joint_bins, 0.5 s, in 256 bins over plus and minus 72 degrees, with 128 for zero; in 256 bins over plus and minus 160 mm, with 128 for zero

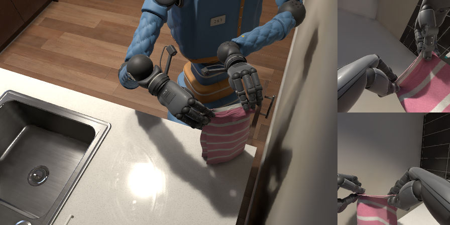R joints 54 43 -1 97 67 -67 28, 631 -347 1199, 43 62 -65, 88 -15 45, 0, tips 15 35 124, 24 48 124, 6 48 125, -13 48 120. L joints 91 -20 -86 61 -22 -68 87, 643 -238 1194, 91 -14 -38, -36 17 -92, 0, tips 15 -36 125, 24 -50 125, 6 -51 125, -13 -48 121. Torso joints 343. Camera 990 -549 1817, -55 15 -82, 38 92 -8

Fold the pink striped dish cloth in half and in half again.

118 134 137 159 119 112 165 0 128 128 128 128 128 128 128 128 128 128 128 128 126 131 126 146 118 110 127 0 128 128 128 128 128 128 128 128 128 128 128 128 129
